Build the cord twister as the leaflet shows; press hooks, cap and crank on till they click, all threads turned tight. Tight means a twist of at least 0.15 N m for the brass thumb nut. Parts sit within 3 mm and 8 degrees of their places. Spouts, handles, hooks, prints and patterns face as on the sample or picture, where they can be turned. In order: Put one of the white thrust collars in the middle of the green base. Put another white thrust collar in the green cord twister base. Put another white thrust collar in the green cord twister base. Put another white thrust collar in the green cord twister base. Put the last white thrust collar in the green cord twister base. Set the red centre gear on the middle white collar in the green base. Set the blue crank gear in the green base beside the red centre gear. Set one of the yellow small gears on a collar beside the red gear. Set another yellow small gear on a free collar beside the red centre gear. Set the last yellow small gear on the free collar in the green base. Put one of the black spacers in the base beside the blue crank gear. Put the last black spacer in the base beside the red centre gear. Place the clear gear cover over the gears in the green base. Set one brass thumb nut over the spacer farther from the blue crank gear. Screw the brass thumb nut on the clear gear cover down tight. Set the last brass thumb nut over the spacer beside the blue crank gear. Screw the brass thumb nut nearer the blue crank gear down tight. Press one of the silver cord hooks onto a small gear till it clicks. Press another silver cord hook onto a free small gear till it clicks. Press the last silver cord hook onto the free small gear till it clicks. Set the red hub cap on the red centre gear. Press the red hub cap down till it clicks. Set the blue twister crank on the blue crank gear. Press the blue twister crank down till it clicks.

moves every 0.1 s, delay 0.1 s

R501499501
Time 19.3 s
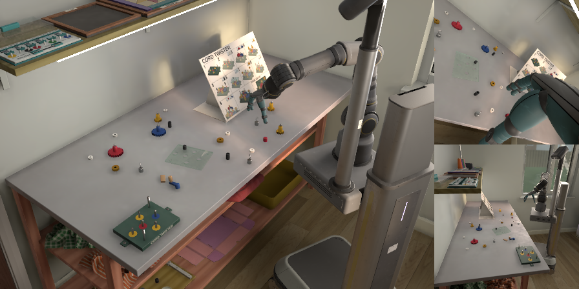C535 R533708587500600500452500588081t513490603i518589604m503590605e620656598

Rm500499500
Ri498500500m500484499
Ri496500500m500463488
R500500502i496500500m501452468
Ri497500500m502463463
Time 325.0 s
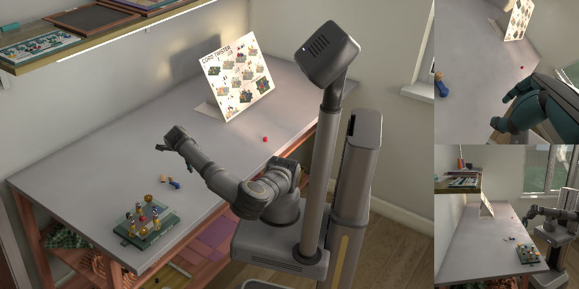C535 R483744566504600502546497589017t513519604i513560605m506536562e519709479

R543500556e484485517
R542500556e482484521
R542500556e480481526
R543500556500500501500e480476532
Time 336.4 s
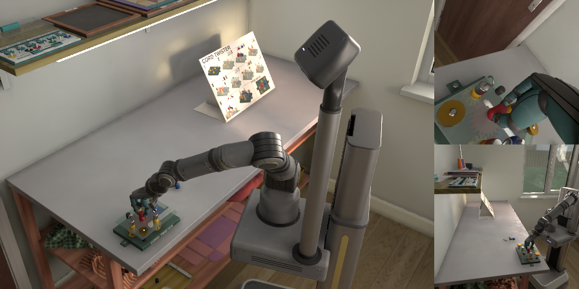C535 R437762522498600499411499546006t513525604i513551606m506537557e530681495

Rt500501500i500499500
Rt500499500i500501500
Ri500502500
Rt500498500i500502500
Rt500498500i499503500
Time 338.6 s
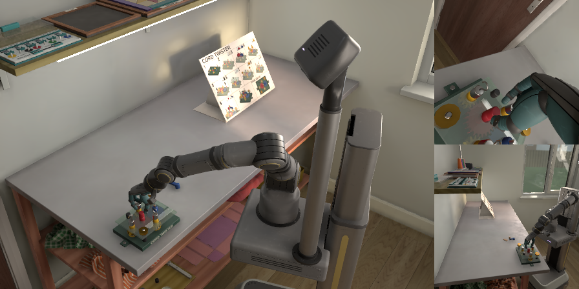C535 R437758522500600501411499546014t513521605i513558605m505537562e532681494

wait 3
R500500502
hold
hold
R500500501t500506500i500496500
hold
hold
Rt500505500i500496500
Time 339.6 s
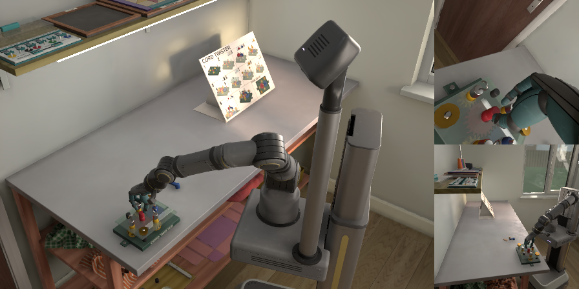C535 R437758522500600501411499546007t513526605i513554605m505537563e532681494

Rt500505500i500496500
Ri500496500
Rt500505500i500496500
Rt499505500i500496500
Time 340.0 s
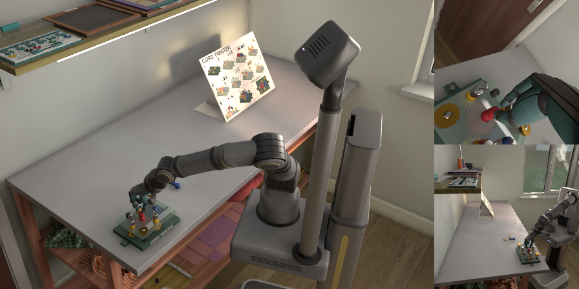C535 R437758522500600501411499546000t513530605i513550605m505537563e532681494

Rt499505500i500496500
Rt500505500i501495500
Ri500495500
Ri500495500
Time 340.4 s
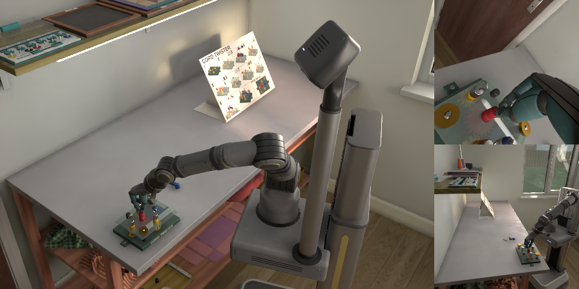C535 R437758522500600501411499546000t513535605i514546606m505537563e532681494

R500500501499500500500t501506498i501496498m500500499
Ri501494498m500500497
R499502501499500499500t500504499i500497499
R499505501m500500499
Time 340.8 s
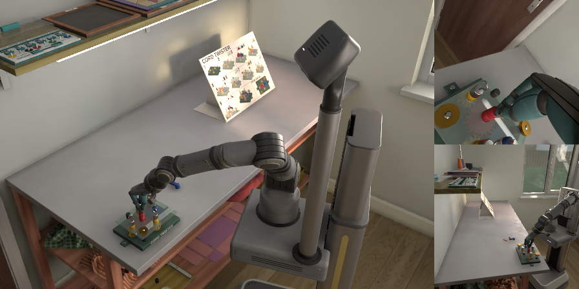C535 R437758522500600500411500546000t512535605i514543605m505537560e531680495

R500508501t500503499i500499500
R500510501m500500501
R500513501t501505498
R500516501t501506498i501497499
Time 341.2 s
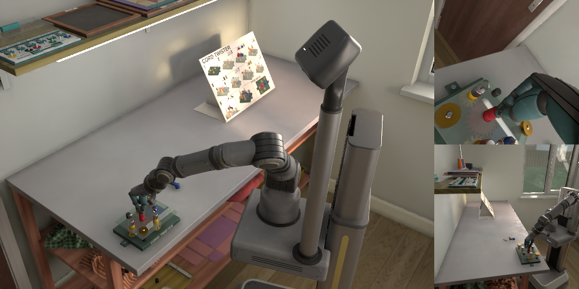C535 R437759522500600500411500546000t512534605i514544606m505537561e531681495

R500517501i501496499
Rt501508498i501495498m500500499
Rt501510498i501494498m500500497
hold
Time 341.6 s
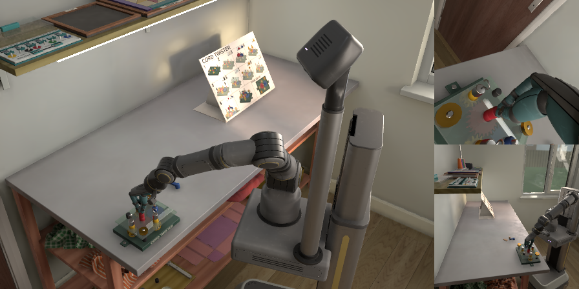C535 R437759522500600499411500546000t512534605i514543605m505537560e530680495

Rt501511497m500500497
Rt501506498i500496499
R500516502t501505498i500497499
R500509502t501500499i499501500m500500501
R500500502t501492499i499510500m500500504
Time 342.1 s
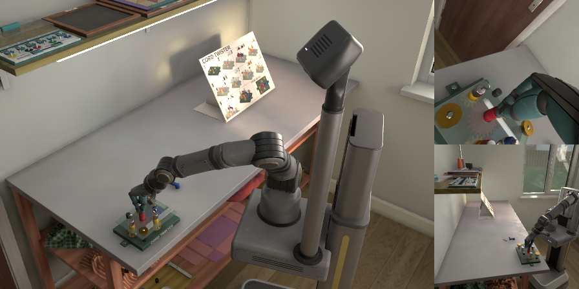C535 R437759522500600499411501546000t512534605i514543605m506537557e530681495

R500490502t500486499i498518501m500500505
R502480506500501500500t501485499i499515499e509497498
R506474522499505499500e507493504
R511475541497510498500t500496500i500503499e502491510
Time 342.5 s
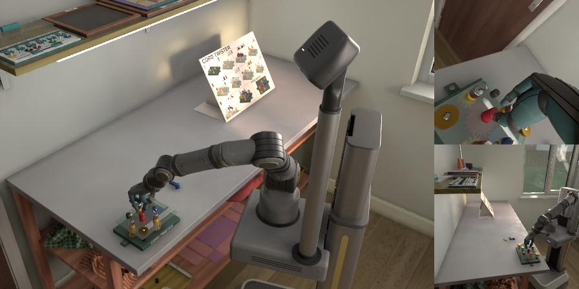C535 R437755523501600499411501546013t513522604i513557606m506537562e532680496

R514484557496514496500i500501500
R517491566496515495500
R517497568496516494500
R517499569497516494500
